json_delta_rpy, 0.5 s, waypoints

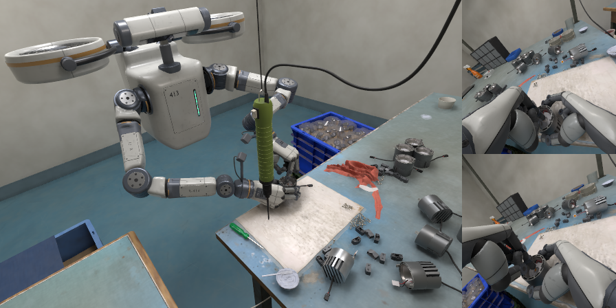R 471 139 34, -11 91 -41, 99 11 -1, 51, tips 15 14 124, 24 79 125, 6 80 125, -10 43 56, -22 42 51. L 466 138 65, 16 -8 -98, -90 -43 -11, 0, tips 21 -44 80, 17 -48 125, 6 -44 75, -10 -40 66, -22 -39 60. Camera 953 -381 614, -72 46 -52, 60 79 -11

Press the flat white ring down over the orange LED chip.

{"right": {"position": {"x": -0.1, "y": 0.1, "z": -0.4}, "rotation": {"roll": 0.2, "pitch": -0.5, "yaw": -0.1}, "grip": 0.38, "thumb": {"thumb_x": -1.5, "thumb_y": 8.2, "thumb_z": -0.9}, "index": {"index_x": -0.1, "index_y": -4.0, "index_z": -0.1}, "middle": {"middle_x": -0.1, "middle_y": -4.4, "middle_z": -1.0}, "ring": {"ring_x": -0.2, "ring_y": 0.2, "ring_z": -0.2}, "little": {"little_x": 0.4, "little_y": 0.0, "little_z": -0.1}}, "left": {"position": {"x": -0.1, "y": -0.6, "z": -11.9}, "rotation": {"roll": -0.4, "pitch": 0.0, "yaw": 0.1}, "thumb": {"thumb_x": 0.0, "thumb_y": -0.1, "thumb_z": 0.1}, "index": {"index_x": -0.1, "index_y": 0.2, "index_z": 0.2}, "middle": {"middle_x": 0.0, "middle_y": 0.0, "middle_z": -0.1}, "ring": {"ring_x": 0.0, "ring_y": 0.0, "ring_z": -0.1}, "little": {"little_x": 0.0, "little_y": 0.0, "little_z": -0.1}}}
